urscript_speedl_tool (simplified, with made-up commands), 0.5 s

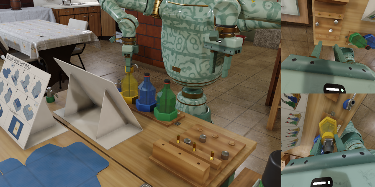R -54 399 1180, 0 100 0, 14 0 99, 40. L 263 282 799, -1 100 0, -63 -1 78, 39. Base. Camera 590, 0 42 91, 100 -1 0

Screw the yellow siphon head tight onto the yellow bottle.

right: speedl(in_tool([0.000, 0.001, 0.001, 0.00, 0.00, 0.49]), a=5)
right: rq_move(185)
left: speedl(in_tool([0.000, 0.000, 0.000, 0.00, 0.00, 0.00]), a=5)
left: rq_move(165)
set_base([0.000, 0.000, 0.000])
